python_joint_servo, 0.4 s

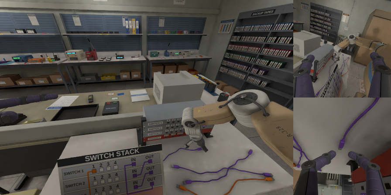R joints 91 23 -131 80 -70 -14 137, 436 -410 856, 12 -48 -87, 97 24 0, 28, tips 0 -23 146, 0 22 147. L joints 35 75 -2 130 -31 37 -152, 318 181 1325, 20 -98 -7, -93 -21 30, 126, tips 0 75 146, 0 -74 147. Torso joints 557. Base. Head -10 32. Camera 106 -14 1449, 84 -15 -53, -18 -98 0
right.servo_j([1.583, 0.410, -2.294, 1.398, -1.230, -0.250, 2.390])
right.gripper.move(0.028)
right.move_thumb(0.000, -0.023, 0.146)
right.move_index(0.000, 0.022, 0.147)
left.servo_j([0.619, 1.311, -0.033, 2.274, -0.540, 0.641, -2.653])
left.gripper.move(0.126)
left.move_thumb(0.000, 0.075, 0.146)
left.move_index(0.000, -0.074, 0.147)
torso.move(0.557)
base.move(0.000, 0.000, 0.000)
head.move(-0.177, 0.551)

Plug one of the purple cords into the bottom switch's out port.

right.servo_j([1.502, 0.409, -2.274, 1.312, -1.192, -0.286, 2.338])
right.move_thumb(0.000, -0.022, 0.146)
left.servo_j([0.623, 1.311, -0.034, 2.274, -0.541, 0.641, -2.651])
